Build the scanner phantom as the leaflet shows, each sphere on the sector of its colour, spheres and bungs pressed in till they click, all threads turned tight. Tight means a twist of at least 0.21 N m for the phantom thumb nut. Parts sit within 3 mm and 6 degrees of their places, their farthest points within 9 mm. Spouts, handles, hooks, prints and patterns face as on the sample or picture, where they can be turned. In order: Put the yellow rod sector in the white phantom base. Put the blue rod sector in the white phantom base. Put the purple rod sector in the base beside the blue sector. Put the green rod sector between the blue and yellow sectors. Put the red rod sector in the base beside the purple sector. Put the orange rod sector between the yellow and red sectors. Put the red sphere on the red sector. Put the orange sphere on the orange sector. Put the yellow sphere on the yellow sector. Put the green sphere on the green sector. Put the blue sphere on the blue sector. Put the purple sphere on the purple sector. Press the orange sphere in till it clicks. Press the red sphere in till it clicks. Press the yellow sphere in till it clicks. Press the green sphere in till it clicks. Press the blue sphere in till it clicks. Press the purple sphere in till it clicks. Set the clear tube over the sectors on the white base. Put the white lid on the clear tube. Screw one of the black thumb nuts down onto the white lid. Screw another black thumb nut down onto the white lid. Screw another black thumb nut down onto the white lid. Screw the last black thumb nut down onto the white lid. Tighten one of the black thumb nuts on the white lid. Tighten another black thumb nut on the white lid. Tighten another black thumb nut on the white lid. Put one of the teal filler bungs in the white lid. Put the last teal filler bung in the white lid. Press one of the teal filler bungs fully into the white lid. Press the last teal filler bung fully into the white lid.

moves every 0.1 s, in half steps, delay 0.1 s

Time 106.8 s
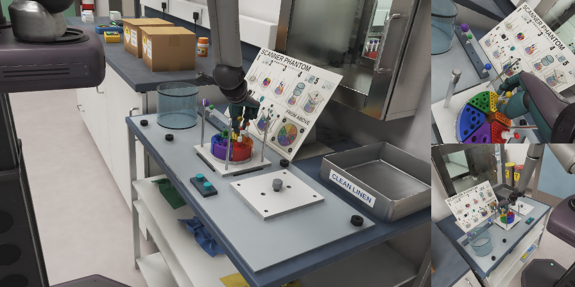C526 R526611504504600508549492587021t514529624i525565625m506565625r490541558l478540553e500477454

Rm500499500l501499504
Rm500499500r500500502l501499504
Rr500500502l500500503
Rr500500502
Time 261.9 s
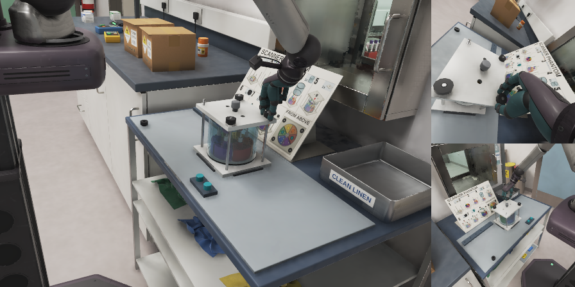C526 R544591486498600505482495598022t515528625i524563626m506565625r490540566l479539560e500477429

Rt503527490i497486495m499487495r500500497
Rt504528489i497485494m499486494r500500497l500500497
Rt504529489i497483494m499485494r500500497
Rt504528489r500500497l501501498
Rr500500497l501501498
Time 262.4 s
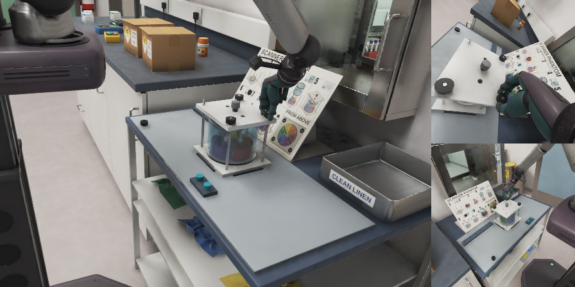C526 R544591486498600505481495598019t514530624i524563625m506564625r490540562l479540556e500477429

Rr500500497l500501498
hold
Rr500501497l500500498
R500498498500504500500
R498498498500522500500l500501498
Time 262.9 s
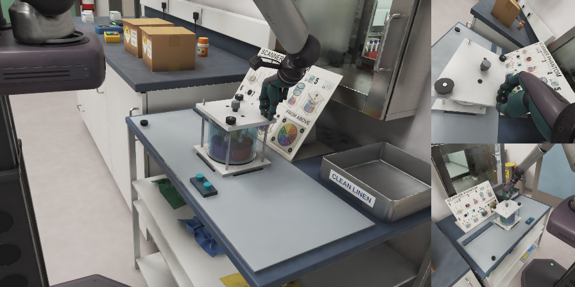C526 R544591486498600505482495598019t514530624i524563625m505564625r490540558l479541553e500477429

R498498498500544500500
R498498498500558500500r499501499l500501499
R498498498500560498500
R498498498500544498500t509529489r500502499l500500499
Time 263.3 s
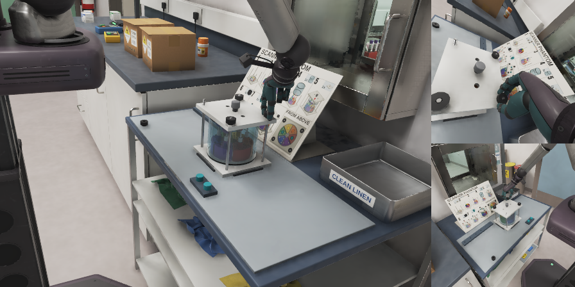C526 R544591486499600505511495599018t509530624i524562625m506564625r490541557l478542552e498473425

R500498498
Rt514529489i498486495
hold
hold
R500498498500518500500t515529489i496486495m499484493e498494498
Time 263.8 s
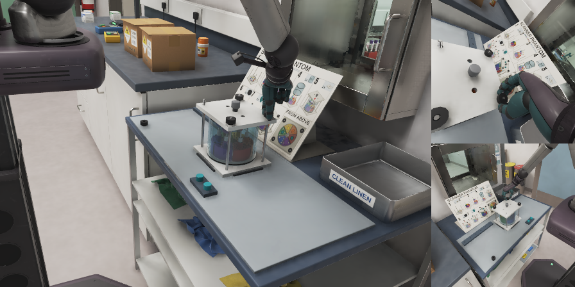C526 R544591486500600505521495598018t508530624i525561625m506565625r490543556l478542551e497472423

R498498498500534500500
R498498498500546500500t517530488
R500498498502546500500
R499498496502534500500t522530488
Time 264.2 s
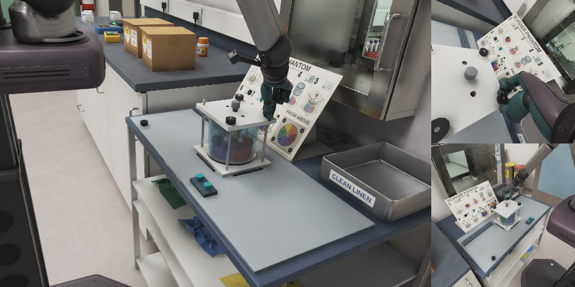C526 R544591486501600505539495592017t504530623i524559625m506565625r490543556l478542551e496471420

Rt524530488
Rt526530488m499483492
hold
R499496496500504502500
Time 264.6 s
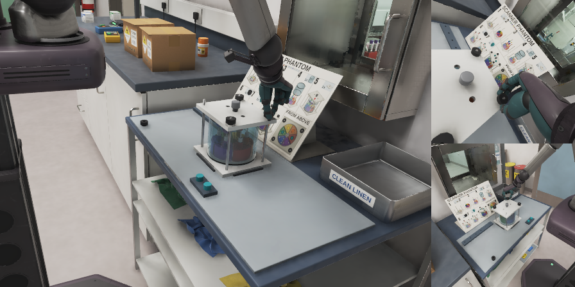C526 R544591486502600505548494588017t503531623i525560625m505565625r490543556l478542551e495472417

Ri496485494
Ri496483493m501485493
Rt517522492i496487495m501488495
Rt507508499i498496499m500496499
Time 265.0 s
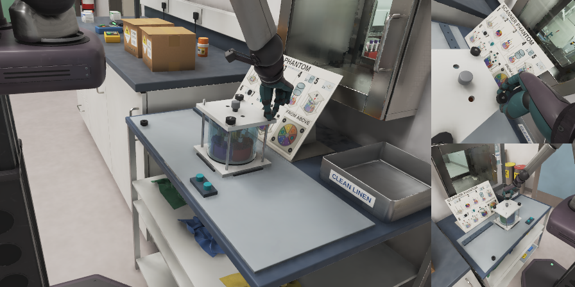C526 R544591486502600505548495588016t505531623i526561625m505564625r490543556l478542551e495472417

Rt500499500i499501500m499501500
Rt500497500i500503500m499503500
Rt500495500i500505500m499504500
Rt505489500i500511499m501510499r500500503l500499504
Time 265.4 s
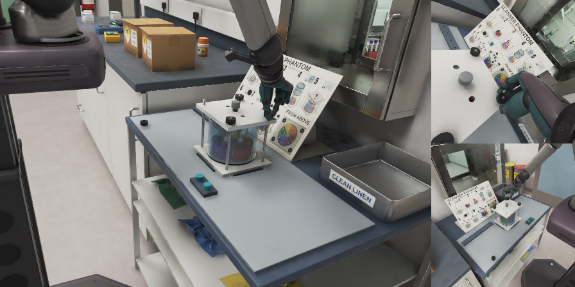C526 R544591486502600505549495587023t505528623i526565626m504568625r490543556l478542551e495472417

R498500500t507492501i499511499r500499504l500499503
Rt508496501i498505500m502502500r500498507l501498506
Rm501497500r500499504l501499503
Rt505501500i499498500r499501503l500500503
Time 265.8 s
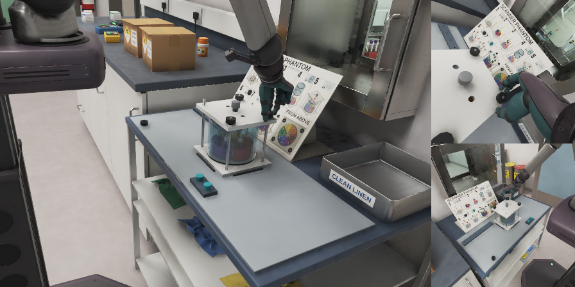C526 R544591486502600505549495587039t511520624i524574625m506574625r490541562l479539557e495472417

Rt505501501r500500502l500500502
Rt506502501r500500502
hold
Rt507503500r500499501l501500501
Rr500499501
R497498505r500499501
R498498509t505503499i500496500m500496500
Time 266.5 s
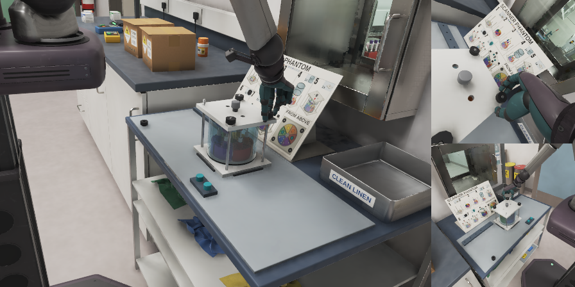C526 R545591485502600505549495587038t513520625i523573625m506572625r490540566l479539559e495472418

Rt503502499
R495498507t502502500i500496501m500496501
Rt502502500i500496500m500496500
Rt503502500i500495500m500495500
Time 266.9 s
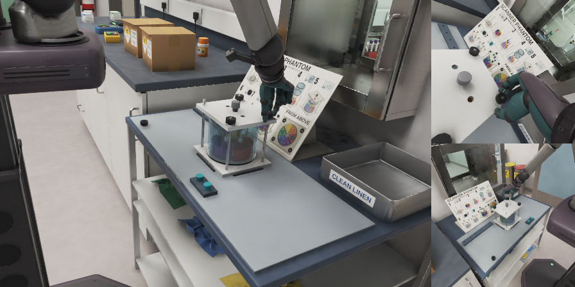C526 R545591486502600505549495587035t512518624i523568626m506567625r490540566l479539559e495472418

Ri500494500m500495500
Ri500495500m501500500
Rt504510499i500497499m500498499
Rt505521496i499493497m500493496r500500497l500500498
Rt506531492i498488495m499488494
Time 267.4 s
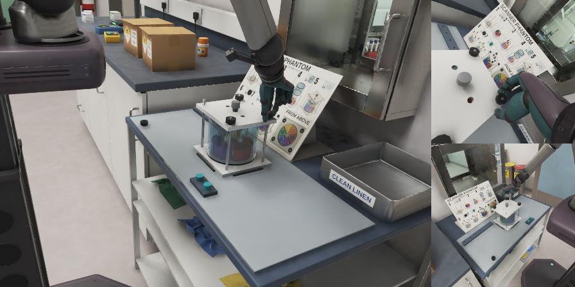C526 R545591486502600505549495587032t511518624i524564626m506565625r490540566l479539559e495472418

Rt507531491i498487495m499487494r500500497l500500497
Rt509528492i497484495m499486495r500500497
Rt512525493i497483495r500500497l501501498
Ri497483494m500487495r500500497l501501498
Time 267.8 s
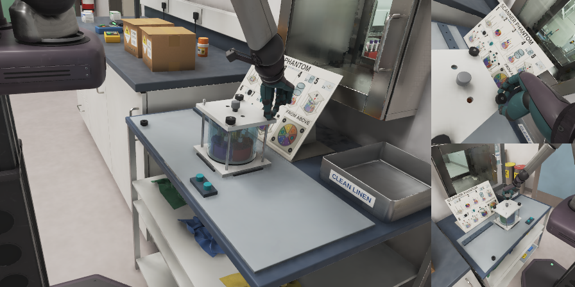C526 R545591486502600505549495587018t508529622i524562625m505561624r490540561l479540556e495472418

Rr500500497l500501498
Rl500500498
Rt510524492r500501498l500500498
hold
hold
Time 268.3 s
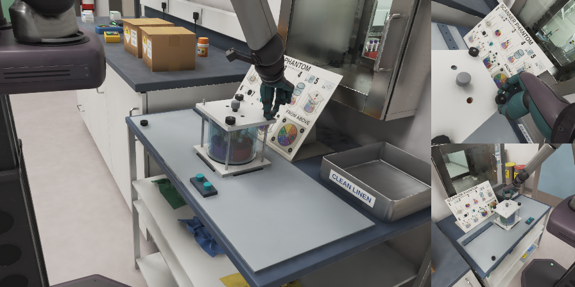C526 R545591486502600505549495587018t508528623i524562625m505560624r491541558l479541552e495472418

R494498501500522500500r499501499l500501499
R495500503500544500500
R492500502500560500500
R492498502500560500500t512524492r500501499e501570420
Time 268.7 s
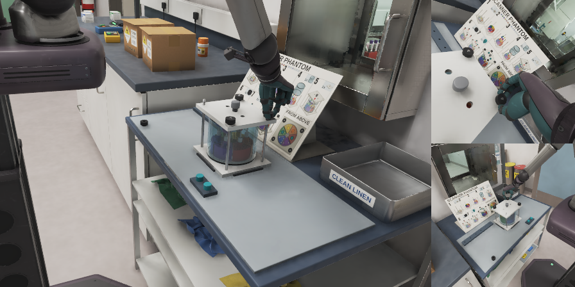C526 R545591487503600504566495575016t506529623i524561625m505560624r490542557l478542552e495476411

R494498501500544500500
hold
Rt515523492r500501499l500500499
hold
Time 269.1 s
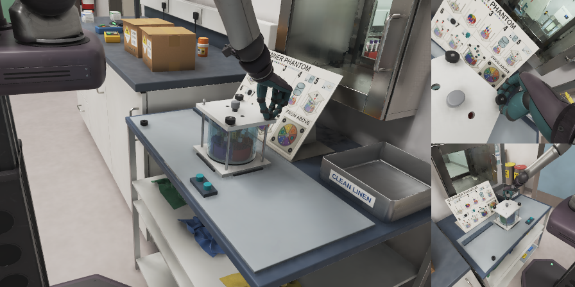C526 R545591487504600504579495561016t506529622i524560625m505560624r490542556l478542551e496483404

hold
Rt508512497i499493497m500493497
Rt499500500i500499500m500499500l500500501
Rt500498500i500502500m500502500
Rt501496500i500504500m500504500
Rt504490501i500511500m500511500r500498502l500500501
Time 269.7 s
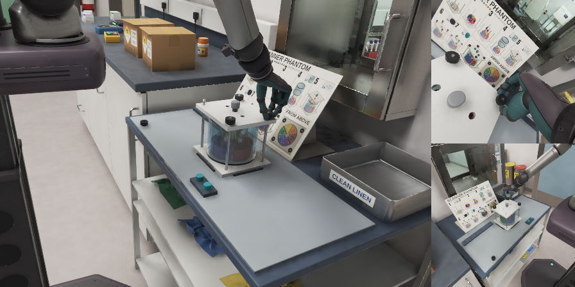C526 R544591487504600504579495561022t505527622i524563625m505563625r490543555l478542551e496483404

Rt507491501i500512500m500512500r500499504l501497503
Rt507496501i500508500m501508500r500497504l501499503
Rt507499501r500499506l501498504
Rt506500501m501500500r500499504l501499505
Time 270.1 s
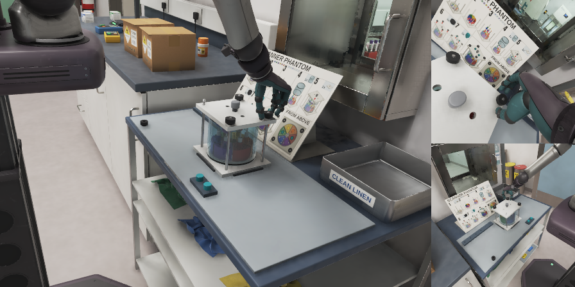C526 R544591487504600504579495561040t512519623i524574625m506574625r490540561l478540555e496483404

Rt505500501
Rt504500501r500500502
Rr500500502l500500501
Rt503500501r500500502
Rr500500502
R498500498502496500500
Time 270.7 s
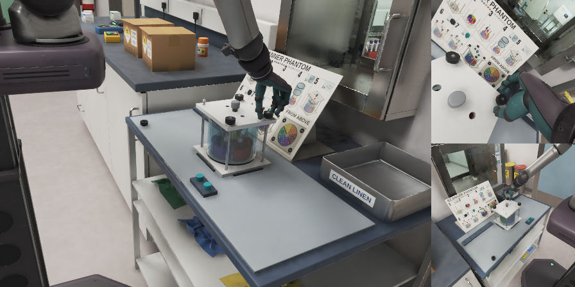C526 R544591487503600504579495561040t516520625i524574625m507574625r490540565l479539559e496482405

R498500498502486500500t501500500
R498502498500474500500
R498502498500460500500t500499500
R498502498500454498500
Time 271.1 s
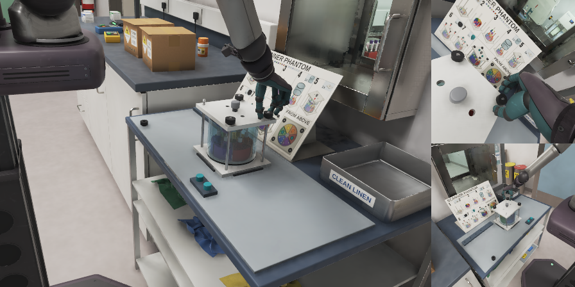C526 R544591487502600504570495572038t519521625i524574625m507574625r490540566l479539559e495477409

R499500496502452498500t497498500
R499500496502458498500
R501500494500468500500t495498500
R499500496500478500500t497505500i499496501m500496501
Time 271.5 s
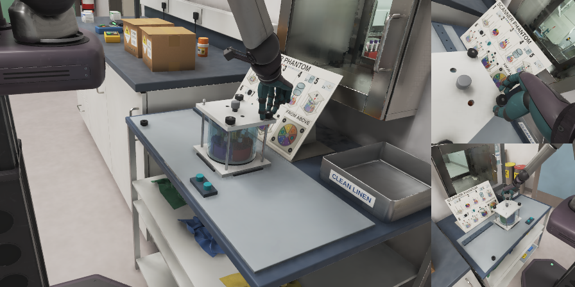C526 R544591487502600505549494587039t517521625i524574625m507574625r490540566l479539559e495471419

Rt498505500
Rt499505500i500495500m500495500
Rt500505500i500493500m500494500
Rt500505500m500494500
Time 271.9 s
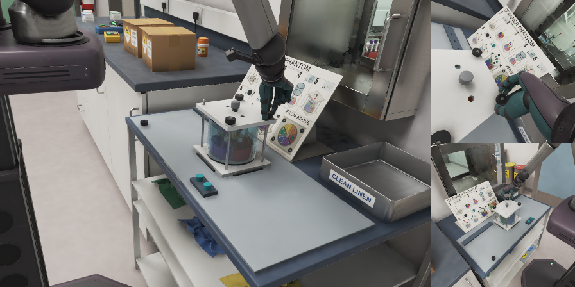C526 R544591486501600505545495589028t515526625i524568626m507568625r490540566l479539559e495471420

Rt500505500i500494500m500495500
Rt499506500i500493500m500494500
Rt499501499i500494499m500499499
Rt500507498i500497499m499496498
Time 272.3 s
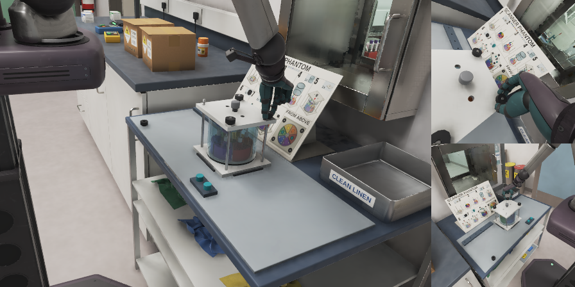C526 R544591486502600505545495589021t515527625i524561626m507565626r490540566l479539559e495470420

Rt501519494i499493497m499491496r500501498l500501498
Rt503530489i498488495m499487494r500500497l501500497
Rt503532488i497486495m499485494r500500497l501501497
R498500500t503530488r500500497l501501497
Rr500500497
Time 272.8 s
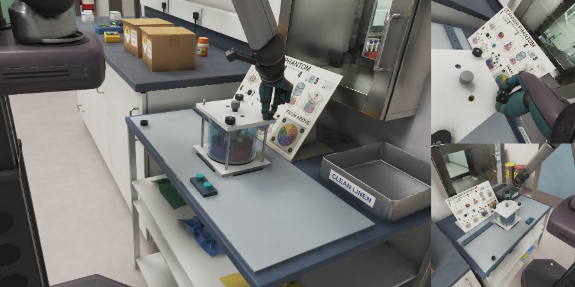C526 R544591486501600505544495589018t515530624i524561625m505564625r490540562l479540556e495471420

Rm500485493r500500497l500500498
Rr500500497l500500498
hold
Rr500501497l500501498
R500500500500512500500
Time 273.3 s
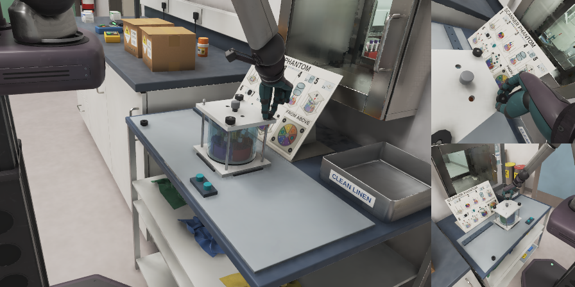C526 R544591486502600505544495589018t515530624i523561625m506564625r491540559l479540553e495471420

R500500500500534500500
R498502500500552500500r499501499l500501499
R498502500500562500500e499578396
R500500498500554500500t508530488i498488495r499501499
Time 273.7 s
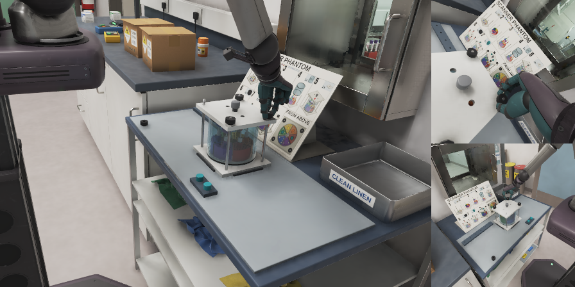C526 R544591487502600505562495578018t511530624i523559625m506565625r490542557l478541551e495476410

R500498498500534500500
Rt512530489m500483493r500501499
hold
Rt514530489
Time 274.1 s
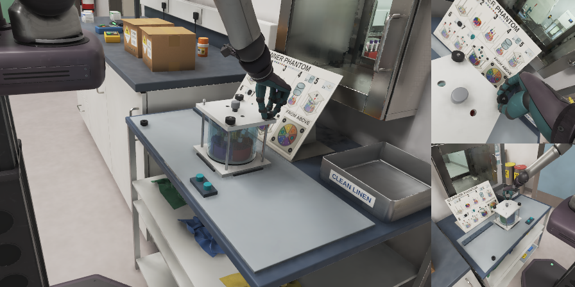C526 R544591487503600504575495566017t509530624i524558625m507565626r490542556l478542551e495483404

hold
R500500498500510500500t514531488m498482492
R500500498500526500500e503538477
R500500498500540500500t515531488
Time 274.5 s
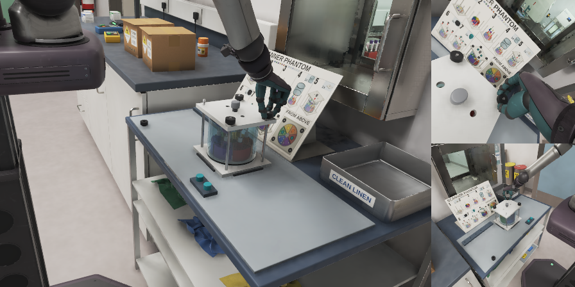C526 R544591487503600504579495561017t509530624i524558625m506565626r490543556l478542551e495485402

R500498498502548500500
R500498498500542498500t518530488
R500498498500526498500
Rt519530488
